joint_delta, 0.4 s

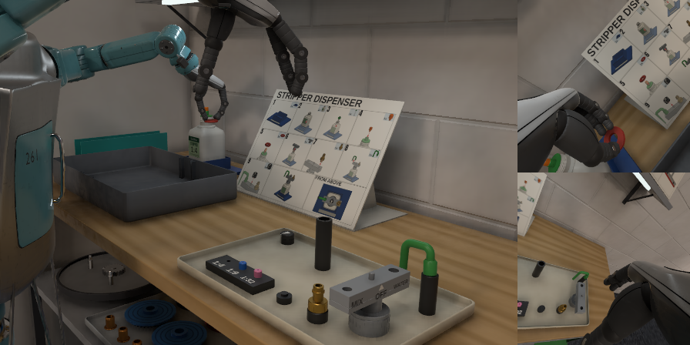R joints 122 61 -75 112 83 -94 50, 502 -281 334, 0 0 -100, 100 0 0, 96, tips 15 -12 123, 21 106 124, 4 106 125. L joints 110 94 -86 115 69 -75 46, 460 498 197, 0 0 -100, -92 -40 0, 20, tips 15 -28 124, 23 -62 124, 6 -64 125. Torso joints 230. Base. Camera 452 -943 381, 9 97 -23, 100 -9 1

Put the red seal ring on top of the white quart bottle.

L499513556318530489358485t500493498i500501500m500505498 B500500500
